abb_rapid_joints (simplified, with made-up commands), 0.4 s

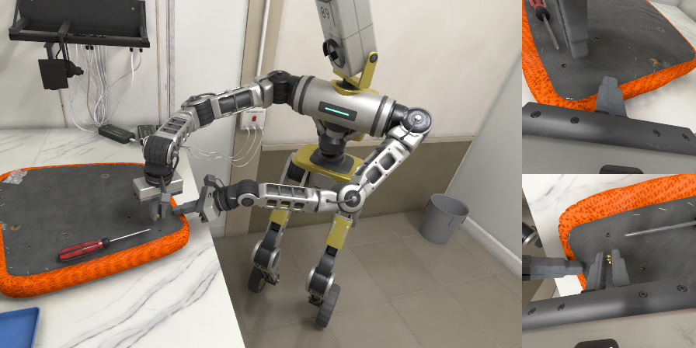R joints 74 35 -66 60 -113 100 -42, 562 -311 102, -4 -9 -100, 89 -46 1, 11. L joints 46 -17 -62 55 -137 28 -11, 494 -297 76, 39 -82 -42, -90 -43 0, 0. Torso joints 346. Camera 1105 170 713, -79 -30 -54, -43 89 14
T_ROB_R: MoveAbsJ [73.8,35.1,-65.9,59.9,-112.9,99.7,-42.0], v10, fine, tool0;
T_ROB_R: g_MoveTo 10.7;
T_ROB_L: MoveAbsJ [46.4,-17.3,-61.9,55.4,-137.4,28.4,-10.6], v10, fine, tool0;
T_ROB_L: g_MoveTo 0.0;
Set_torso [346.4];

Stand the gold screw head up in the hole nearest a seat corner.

T_ROB_R: MoveAbsJ [67.1,43.4,-57.0,67.2,-103.6,89.0,-44.1], v100, fine, tool0;
T_ROB_R: g_MoveTo 0.0;
T_ROB_L: MoveAbsJ [46.5,-17.4,-62.1,54.4,-137.2,28.9,-10.7], v20, fine, tool0;
